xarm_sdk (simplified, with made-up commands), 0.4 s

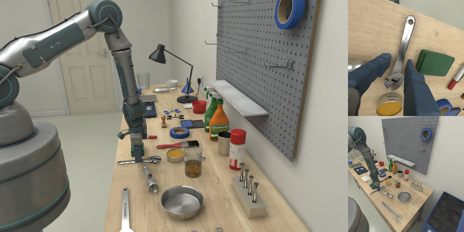R 509 -83 37, 15 14 -98, 73 66 20, 36. Camera -217 -880 644, 73 58 -37, 61 -79 -3
arm.set_servo_cartesian([508.7, -82.7, 37.1, 168.4, -0.2, 132.1])
arm.set_gripper_position(343)

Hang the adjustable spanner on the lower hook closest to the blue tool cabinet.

arm.set_servo_cartesian([508.2, -81.3, 37.3, 168.4, -0.2, 132.1])
